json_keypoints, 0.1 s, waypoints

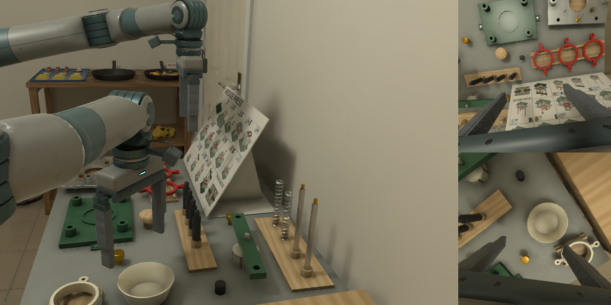R 544 -250 888, 0 0 -100, -70 -71 0, 128. L 697 72 1039, 0 0 -100, 0 100 0, 128. Base. Camera 536 -932 1326, 25 90 -35, 97 -25 4
{"right": {"points": [544.3, -250.3, 1008.3, 596.2, -197.3, 888.5, 492.3, -302.3, 888.1]}, "left": {"points": [697.6, 71.8, 1159.3, 697.3, 145.9, 1039.4, 697.5, -2.1, 1039.2]}, "base": [0.0, 0.0, 0.000]}

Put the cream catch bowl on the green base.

{"right": {"points": [559.3, -300.3, 988.6, 612.3, -248.6, 868.7, 507.6, -352.8, 868.5]}, "left": {"points": [697.6, 71.6, 1159.3, 697.3, 145.7, 1039.3, 697.6, -2.3, 1039.2]}, "base": [-0.6, 0.7, 0.000]}
